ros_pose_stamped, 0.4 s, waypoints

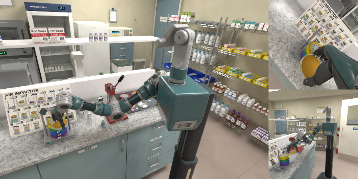R 658 -165 181, -2 0 -100, 62 -78 -1, 80, tips 15 0 125, 21 95 126, 4 95 125, -12 90 121, -27 91 108. Base. Camera 370 620 789, -17 -88 -45, -99 16 5
pose: {position: {x: 0.6579, y: -0.1646, z: 0.1812}, orientation: {x: -0.944, y: -0.331, z: 0.007, w: 0.003}}
gripper: {position: 0.0800}
thumb: {thumb_x: 0.0147, thumb_y: -0.0002, thumb_z: 0.1249}
index: {index_x: 0.0210, index_y: 0.0945, index_z: 0.1255}
middle: {middle_x: 0.0040, middle_y: 0.0951, middle_z: 0.1252}
ring: {ring_x: -0.0123, ring_y: 0.0904, ring_z: 0.1212}
little: {little_x: -0.0272, little_y: 0.0915, little_z: 0.1080}
base: {forward: 0.0000, left: 0.0000, turn_left: 0.000}

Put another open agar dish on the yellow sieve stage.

pose: {position: {x: 0.7055, y: -0.2411, z: 0.1801}, orientation: {x: -0.947, y: -0.323, z: 0.003, w: 0.005}}
gripper: {position: 0.0650}
thumb: {thumb_x: 0.0155, thumb_y: 0.0151, thumb_z: 0.1253}
index: {index_x: 0.0202, index_y: 0.0852, index_z: 0.1264}
middle: {middle_x: 0.0037, middle_y: 0.0895, middle_z: 0.1251}
ring: {ring_x: -0.0122, ring_y: 0.0903, ring_z: 0.1213}
little: {little_x: -0.0272, little_y: 0.0922, little_z: 0.1080}
base: {forward: -0.0001, left: -0.0003, turn_left: 0.000}
